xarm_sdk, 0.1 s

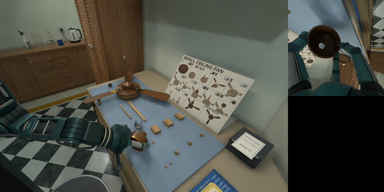R 415 -158 90, 55 36 -75, -52 86 3, 58, tips 0 -82 151, 14 8 157, -12 7 156. Base. Camera 278 -506 566, 43 69 -58, 84 -54 -2
arm.set_servo_cartesian([415.1, -158.3, 90.4, 177.5, 41.4, -150.6])
arm.set_gripper_position(336)
arm.move_thumb(0.0, -81.6, 150.8)
arm.move_index(14.5, 8.4, 156.8)
arm.move_middle(-12.3, 7.1, 156.2)
base.move(0.0, 0.0, 0.0)

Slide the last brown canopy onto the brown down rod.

arm.set_servo_cartesian([421.2, -134.2, 104.7, 166.6, 45.0, -163.6])
arm.set_gripper_position(250)
arm.move_thumb(0.0, -58.2, 155.1)
arm.move_index(7.1, 4.1, 154.0)
arm.move_middle(-2.9, 1.6, 151.9)
base.move(0.1, 0.0, 0.0)
